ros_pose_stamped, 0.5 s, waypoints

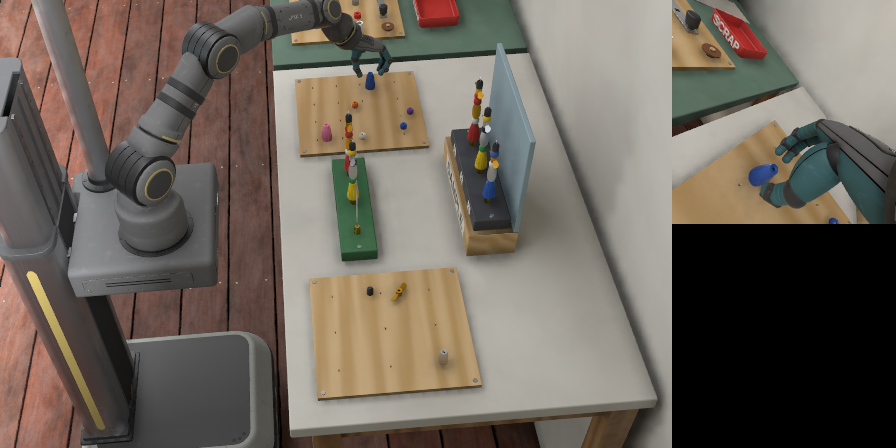R 533 387 48, 0 0 -100, 99 17 0, 35, tips 12 15 104, 20 63 105, 6 63 105. Base. Camera 360 -1191 1286, 3 67 -74, 100 -8 -3
pose: {position: {x: 0.5328, y: 0.3870, z: 0.0475}, orientation: {x: 0.645, y: 0.764, z: 0.001, w: 0.001}}
gripper: {position: 0.0348}
thumb: {thumb_x: 0.0123, thumb_y: 0.0153, thumb_z: 0.1041}
index: {index_x: 0.0202, index_y: 0.0628, index_z: 0.1051}
middle: {middle_x: 0.0056, middle_y: 0.0626, middle_z: 0.1047}
base: {forward: 0.0000, left: 0.0000, turn_left: 0.000}

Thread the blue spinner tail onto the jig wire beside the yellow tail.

pose: {position: {x: 0.5328, y: 0.3887, z: 0.0219}, orientation: {x: 0.645, y: 0.764, z: 0.003, w: 0.000}}
gripper: {position: 0.0217}
thumb: {thumb_x: 0.0124, thumb_y: 0.0214, thumb_z: 0.1041}
index: {index_x: 0.0202, index_y: 0.0549, index_z: 0.1051}
middle: {middle_x: 0.0056, middle_y: 0.0559, middle_z: 0.1050}
base: {forward: -0.0001, left: -0.0001, turn_left: 0.000}
